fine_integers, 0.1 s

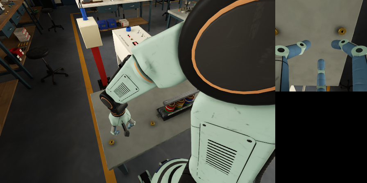R 298 147 149, 0 -1 -100, 50 87 -1, 50, tips 0 -33 147, 28 16 147, -28 17 147. Base. Camera 43 178 709, 59 -27 -76, -42 -91 0
29761,14736,14897,-8068,-30339,123,4968,0,-3290,14664,2849,1633,14682,-2832,1652,14651,0,0,0

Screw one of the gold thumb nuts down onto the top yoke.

29326,20053,13849,-6142,-30771,-19,4966,0,-3354,14666,2795,1656,14633,-2846,1651,14645,-2,0,0
